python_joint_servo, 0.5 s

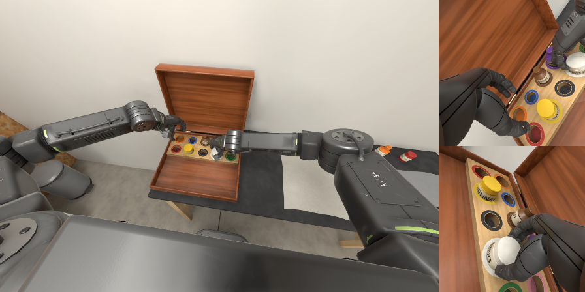R joints 72 15 -105 89 -139 43 -128, 495 76 891, 0 -1 -100, 71 70 0, 39, tips 13 12 104, 20 64 105, 6 63 105, -9 36 47, -18 35 43. L joints 61 69 -76 120 53 -53 39, 489 238 1002, 0 0 -100, -94 35 0, 50, tips 13 -8 105, 20 -70 105, 5 -70 105, -9 -34 55, -18 -33 50. Torso joints 819. Base. Head 8 55. Camera 125 12 1478, 56 8 -82, 14 -99 0
right.servo_j([1.251, 0.262, -1.840, 1.551, -2.423, 0.750, -2.232])
right.gripper.move(0.039)
right.move_thumb(0.013, 0.012, 0.104)
right.move_index(0.020, 0.064, 0.105)
right.move_middle(0.006, 0.063, 0.105)
right.move_ring(-0.009, 0.036, 0.047)
right.move_little(-0.018, 0.035, 0.043)
left.servo_j([1.071, 1.202, -1.330, 2.086, 0.919, -0.918, 0.675])
left.gripper.move(0.050)
left.move_thumb(0.013, -0.008, 0.105)
left.move_index(0.020, -0.070, 0.105)
left.move_middle(0.005, -0.070, 0.105)
left.move_ring(-0.009, -0.034, 0.055)
left.move_little(-0.018, -0.033, 0.050)
torso.move(0.819)
base.move(0.000, 0.000, 0.000)
head.move(0.141, 0.961)

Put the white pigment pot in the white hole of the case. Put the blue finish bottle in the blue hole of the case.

right.servo_j([1.251, 0.261, -1.841, 1.548, -2.421, 0.749, -2.234])
right.gripper.move(0.051)
right.move_thumb(0.013, 0.005, 0.104)
right.move_index(0.020, 0.072, 0.106)
right.move_middle(0.006, 0.071, 0.105)
left.move_thumb(0.013, -0.008, 0.104)
left.move_index(0.020, -0.071, 0.105)
left.move_middle(0.005, -0.071, 0.105)
left.move_little(-0.018, -0.033, 0.049)
